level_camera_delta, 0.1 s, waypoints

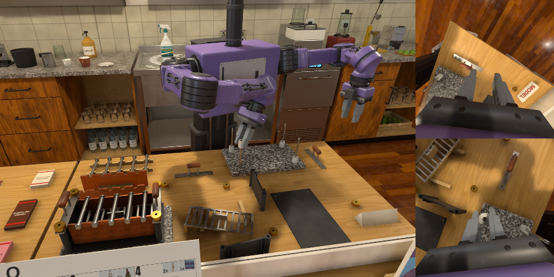R 123 499 852, -34 89 -29, -65 0 76, 20. L 532 424 913, 0 100 0, 48 0 -88, 35. Base. Camera 636, 0 49 87, 100 0 0

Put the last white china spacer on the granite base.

R500526500501500499480 L500500500500500499500 B500500500
